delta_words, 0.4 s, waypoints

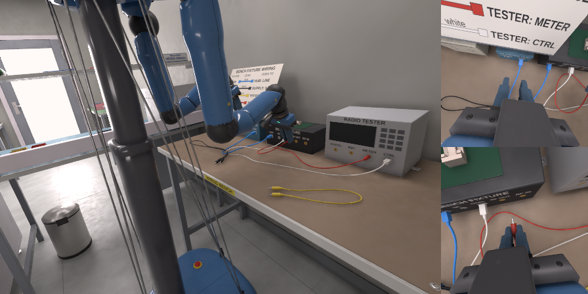R 266 317 918, 29 93 21, 59 0 -81, 11. L 72 200 1165, 34 91 24, 58 0 -82, 24. Base. Camera 403, -4 33 94, 99 11 0

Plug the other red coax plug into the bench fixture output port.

R right 17 down 26 away 33 tipaway 1 ccw 1 close 11 L right 0 B500500500
